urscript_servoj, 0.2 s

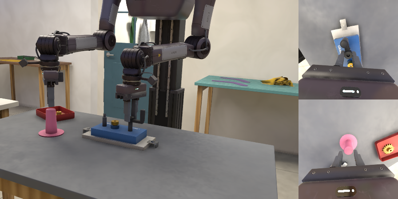R joints 11 0 2 79 -24 -89 62, 504 -210 122, 0 1 -100, -64 -77 -1, 36. L joints -1 -2 -26 86 29 -85 75, 416 82 92, 0 0 -100, 98 -21 0, 24. Torso joints 945. Base. Camera 1228 546 362, -88 -43 -21, -44 89 5
servoj([0.1869, 0.0087, 0.0365, 1.3764, -0.4230, -1.5551, 1.0804]) # right
rq_move(173) # right
servoj([-0.0126, -0.0334, -0.4581, 1.5031, 0.4993, -1.4922, 1.3147]) # left
rq_move(200) # left
set_torso([0.945])
set_base([0.000, 0.000, 0.0000])

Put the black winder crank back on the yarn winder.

servoj([0.1870, 0.0075, 0.0369, 1.3768, -0.4231, -1.5568, 1.0803]) # right
rq_move(117) # right
servoj([-0.0127, -0.0335, -0.4576, 1.5010, 0.4990, -1.4912, 1.3148]) # left
rq_move(255) # left
